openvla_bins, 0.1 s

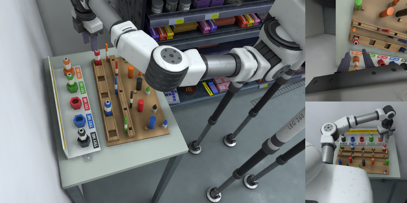R -225 -209 894, -11 57 82, 67 65 -36, 36. Base. Camera 776, 11 -56 -82

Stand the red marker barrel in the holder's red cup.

131 130 134 129 126 125 84 128 128 128
